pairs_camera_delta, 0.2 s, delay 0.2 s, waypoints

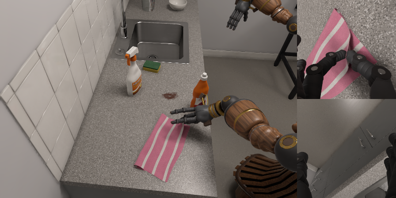R 572 -485 1450, 0 69 72, -78 45 -44, 126, tips 0 -75 145, 23 74 147, 0 74 147, -23 74 147. L 166 103 1054, -70 34 63, 71 29 63, 0, tips 0 8 146, 23 -78 145, 0 -7 148, -23 -78 145. Camera 878, 0 -69 -72

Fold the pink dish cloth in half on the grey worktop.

R: position x=+0 y=+0 z=+0 | L: position x=+14 y=+7 z=+14 rotation rx=+0.8 ry=+6.5 rz=-8.1 thumb thumb_x=+0 thumb_y=-25 thumb_z=-15 index index_x=+0 index_y=-1 index_z=+0 middle middle_x=+0 middle_y=+36 middle_z=-24 ring ring_x=+0 ring_y=+0 ring_z=+0
